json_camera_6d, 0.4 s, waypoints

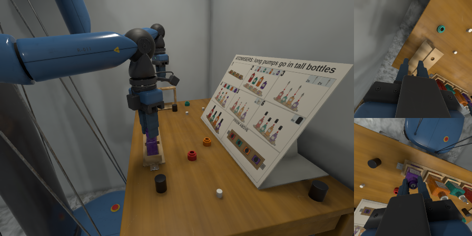R -77 37 484, 5 92 40, -66 -27 70, 25. L -83 -212 908, 6 92 40, 55 30 -78, 26. Base. Camera 315, -5 -92 -40
{"right": {"position": [-0.077, 0.037, 0.484], "rotation": [-0.750, 0.299, -0.589, -0.659, -0.269, 0.702], "gripper": 0.025}, "left": {"position": [-0.083, -0.212, 0.908], "rotation": [0.835, -0.261, 0.485, 0.548, 0.303, -0.780], "gripper": 0.026}, "base": [0.000, 0.000, 0.000]}

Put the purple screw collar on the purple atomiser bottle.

{"right": {"position": [-0.077, 0.037, 0.484], "rotation": [-0.750, 0.299, -0.590, -0.660, -0.269, 0.702], "gripper": 0.038}, "left": {"position": [-0.083, -0.212, 0.908], "rotation": [0.835, -0.261, 0.485, 0.548, 0.303, -0.780], "gripper": 0.026}, "base": [0.000, 0.000, 0.000]}
